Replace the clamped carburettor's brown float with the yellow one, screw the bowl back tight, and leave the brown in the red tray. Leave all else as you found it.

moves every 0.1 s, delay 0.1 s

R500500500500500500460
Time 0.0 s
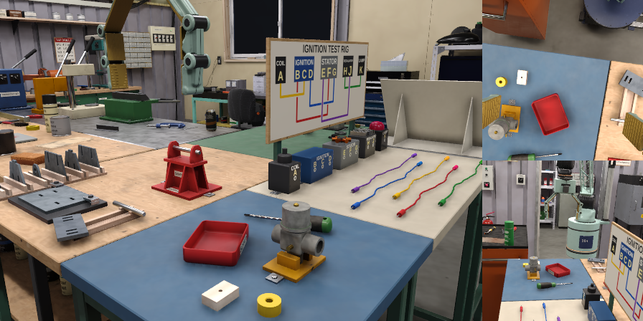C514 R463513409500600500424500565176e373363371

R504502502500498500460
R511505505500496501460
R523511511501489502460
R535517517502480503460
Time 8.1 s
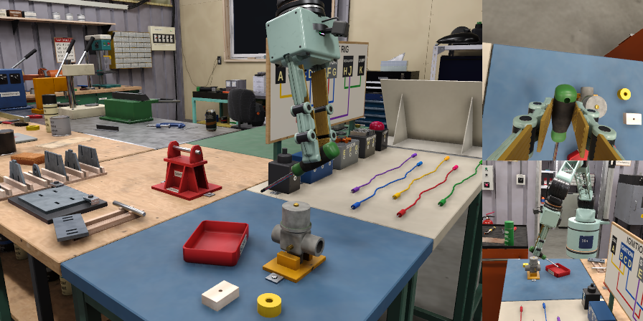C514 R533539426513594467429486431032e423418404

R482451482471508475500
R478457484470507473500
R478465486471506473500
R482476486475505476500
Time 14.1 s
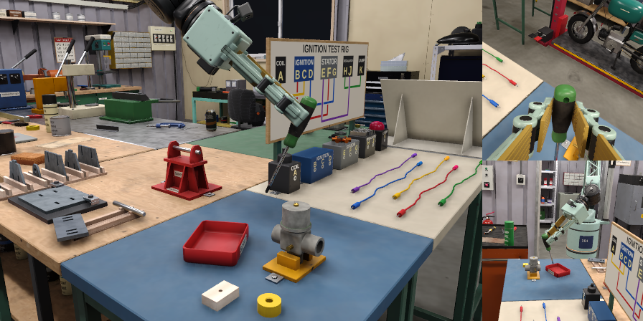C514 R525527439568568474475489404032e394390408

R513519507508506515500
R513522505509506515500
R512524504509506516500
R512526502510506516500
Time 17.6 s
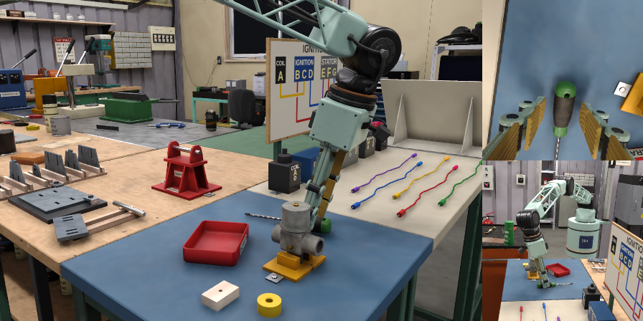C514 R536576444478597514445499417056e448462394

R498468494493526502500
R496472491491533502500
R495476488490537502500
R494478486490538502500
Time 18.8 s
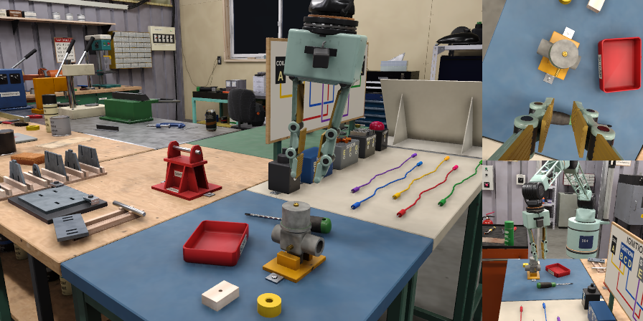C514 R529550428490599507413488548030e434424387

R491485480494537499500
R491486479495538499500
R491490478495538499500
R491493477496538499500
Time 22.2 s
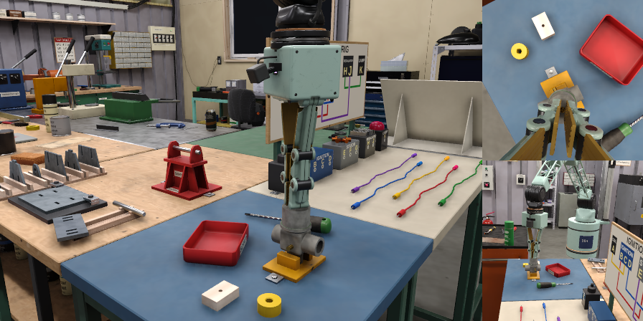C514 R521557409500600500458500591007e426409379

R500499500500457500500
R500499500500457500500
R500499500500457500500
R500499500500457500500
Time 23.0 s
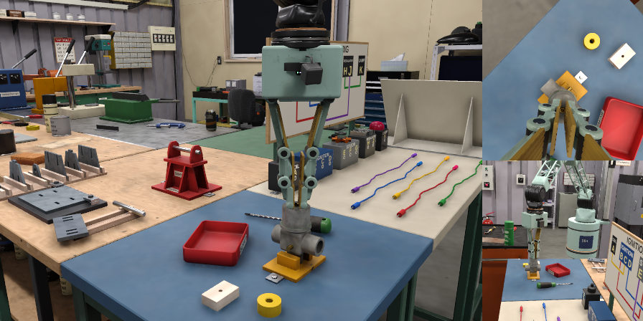C514 R521557409500600500400500498007e426409380

R500499500500457500500
R500499500500457500500
R500500500500457500500
R500500500500457500500
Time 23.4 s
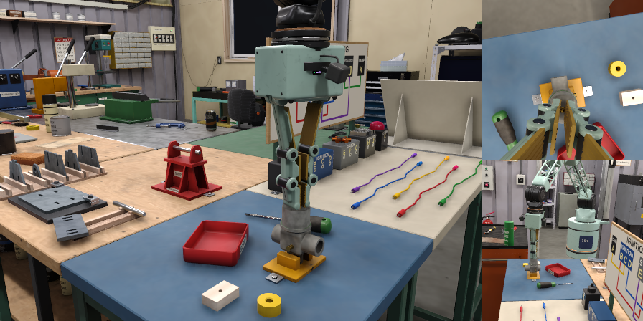C514 R521557409500600500420500441007e426409380

R500500500500457500500
R500500500500457500500
R500500500500457500500
R500500500500457500500
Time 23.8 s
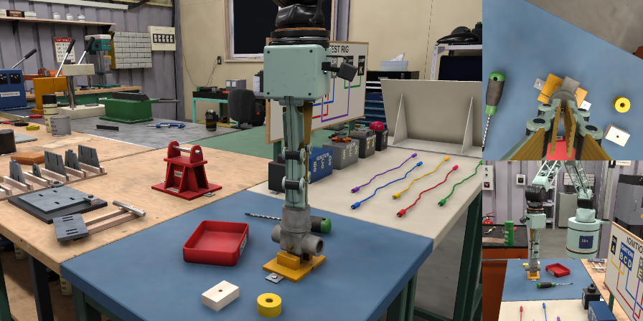C514 R521557409500600500469500405007e426409380

R500500500500466500500
R500500500500483500500
hold
R500500500500500500500
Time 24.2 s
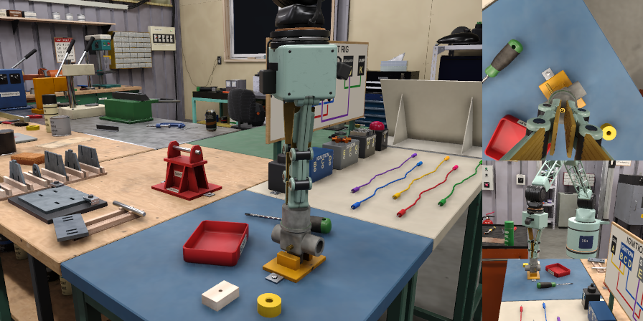C514 R521557409500600500514500401007e426409380

hold
hold
R500500500500500500508
hold
hold
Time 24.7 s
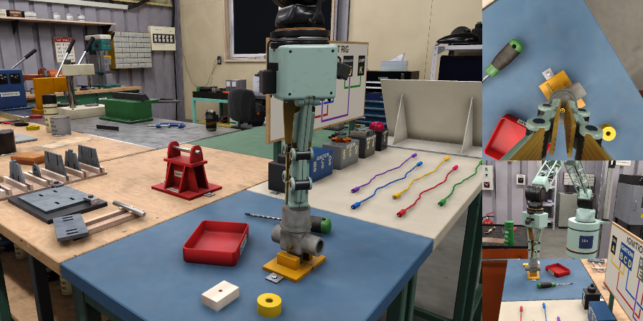C514 R521557409500600500515500401012e426409380

hold
R500500500500510500500
R500500500500526500500
R500499500500538500500
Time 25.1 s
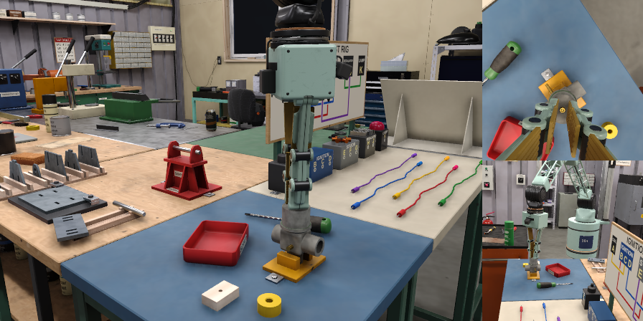C514 R521557409500600500505500400015e426409380

R500499500500543500500
R500499500500544500500
R500500500500544500500
R500500500500543500500
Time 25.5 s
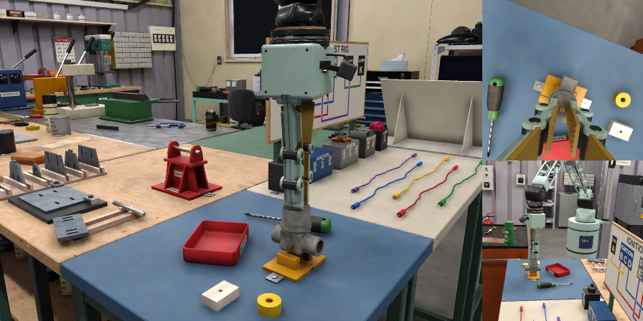C514 R521556409500600500447500415015e426409380

R500500500500543500500
R500500500500543500500
R500500500500543500500
R500500500500543500500
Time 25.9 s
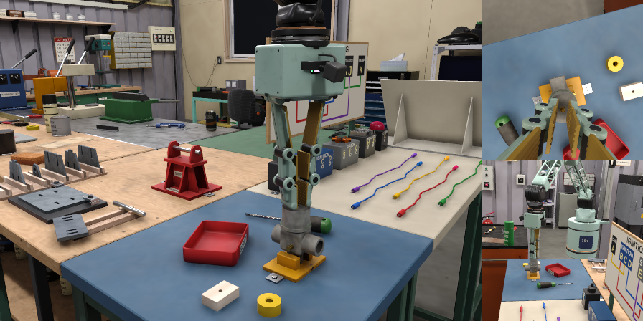C514 R521556409500600500405500469015e426409379

R500500500500544500500
R500500500500544500500
R500500500500543500500
R500500500500543500500
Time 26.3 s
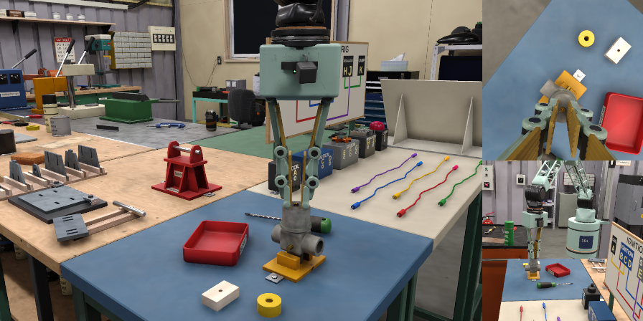C514 R521556409500600500403500523015e426409379

R500500500500543500500
R500500500500543500500
R500500500500543500500
R500500500500544500500
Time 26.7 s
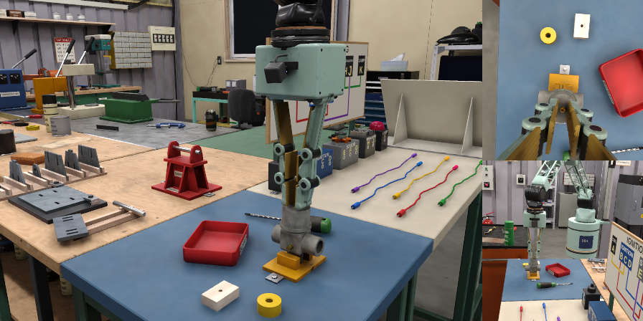C514 R521556409500600500434500575015e426409379

R500500500500544500500
R500500500500543500500
R500500500500543500500
R500500500500543500500
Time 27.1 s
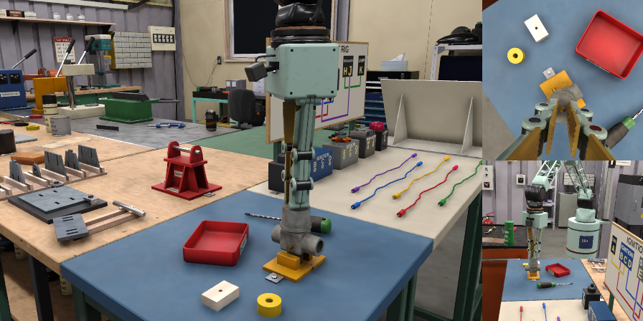C514 R521556409500600500490500600015e426409379

R500500500500543500500
R500500500500544500500
R500500500500544500500
R500500500500543500500
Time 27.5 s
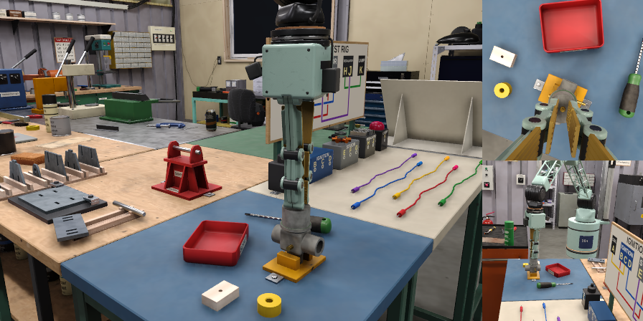C514 R521556409500600500551500586015e426409379

R500500500500543500500
R500500500500543500500
R500500500500543500500
R500500500500543500500
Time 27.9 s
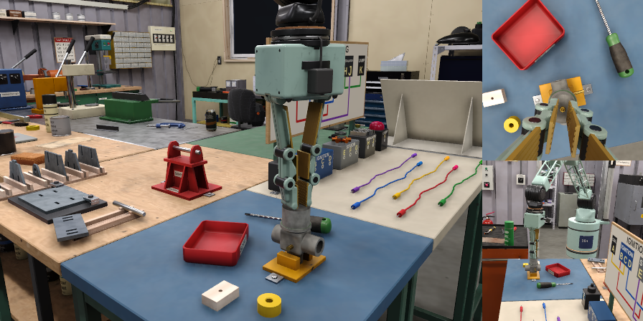C514 R521556409500600500591500541015e426409379

R500500500500543500500
R500500500500544500500
R500500500500544500500
R500500500500543500500
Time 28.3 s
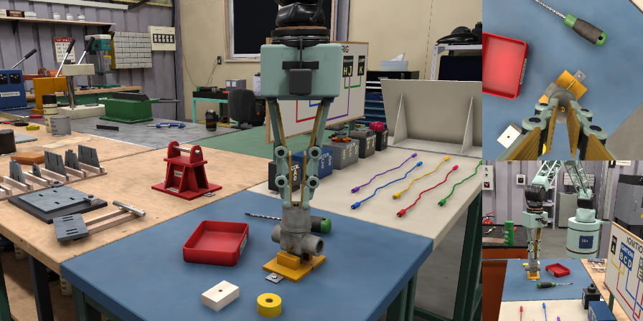C514 R521556409500600500598500480015e426409379

R500500500500543500500
R500500500500543500500
R500500500500544500500
R500501500500539500500
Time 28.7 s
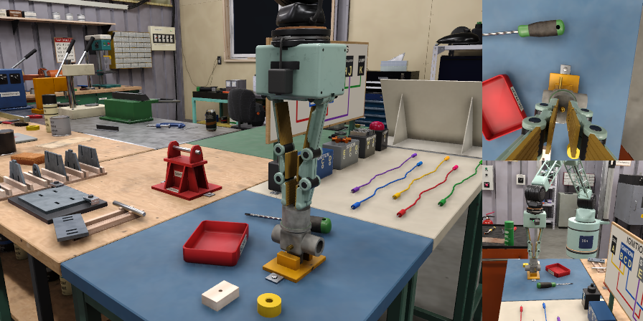C514 R521556409500600500562500421015e426409379

R500501500500524499500
hold
R499499501500501500500
hold
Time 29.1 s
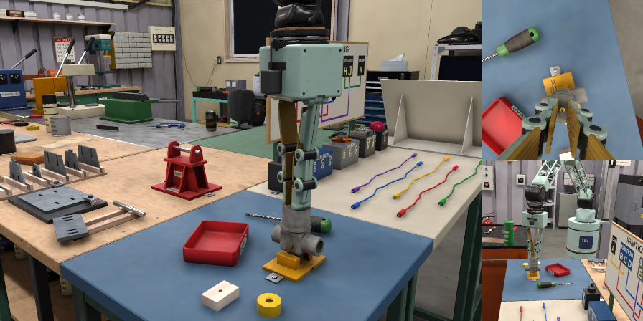C514 R521556409500600500544500410015e426409379

R500500500
R500500500500500500492
hold
hold
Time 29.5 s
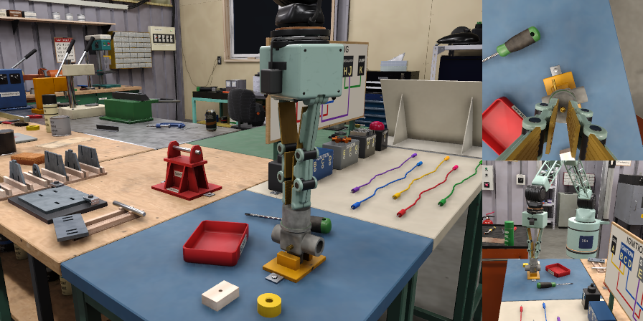C514 R521556409500600500543500410013e426409379

R500500500
R500500500500496500500
R500500500500481500497
R500500500500465500500
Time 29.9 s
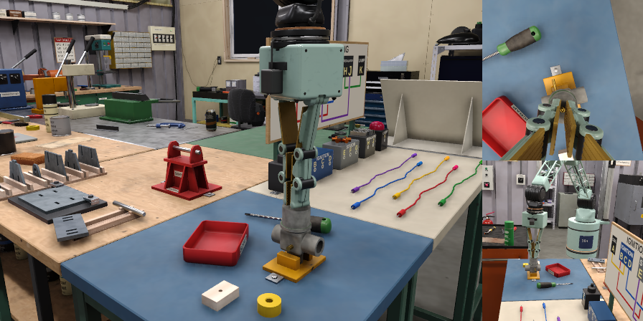C514 R521557409500600500547500412007e426409379

R500500500500457500500
R500500500500456500500
R500500500500457500500
R500500500500457500500
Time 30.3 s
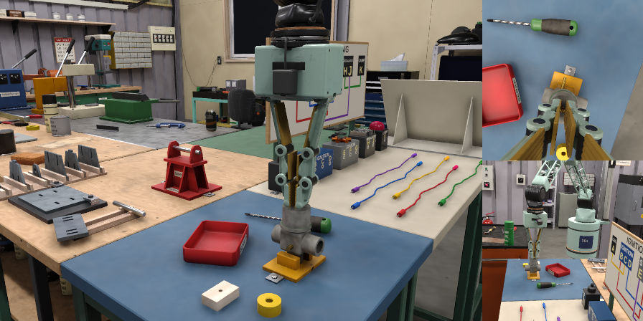C514 R521556409500600500589500454007e426409379

R500500500500457500500
R500500500500456500500
R500500500500456500500
R500500500500457500500
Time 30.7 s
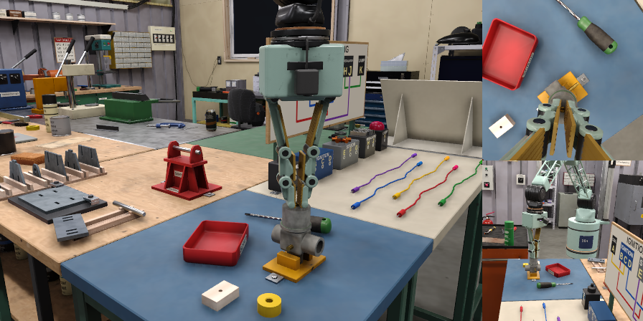C514 R521556409500600500598500522007e426409379

R500500500500457500500
R500500500500457500500
R500500500500456500500
R500500500500456500500
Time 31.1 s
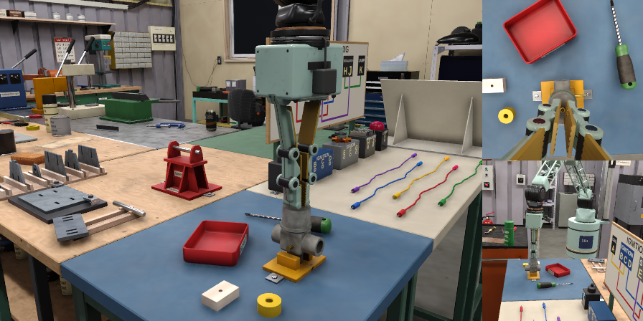C514 R521556409500600500567500575007e426409379

R500500500500456500500
R500500500500457500500
R500500500500457500500
R500500500500457500500
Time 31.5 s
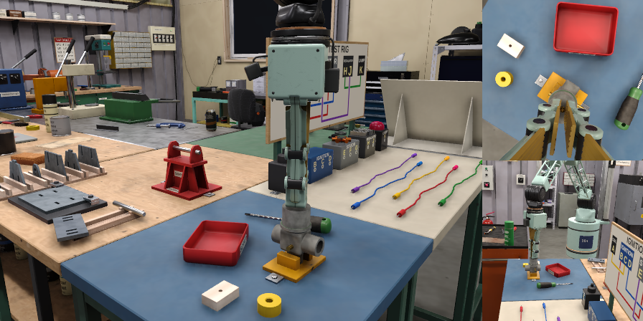C514 R521556409500600500510500599007e426409379

R500500500500457500500
R500500500500456500500
R500500500500457500500
R500500500500457500500
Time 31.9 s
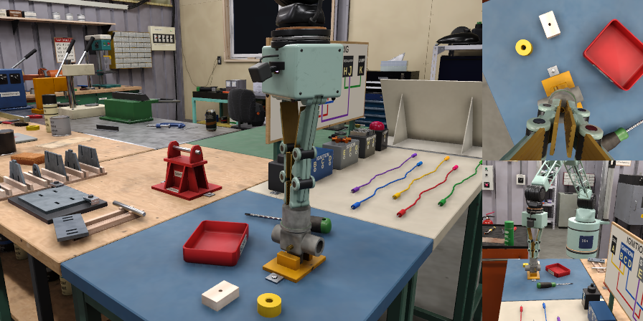C514 R521556409500600500457500590007e426409379

R500500500500456500500
R500500500500456500500
R500500500500457500500
R500500500500457500500
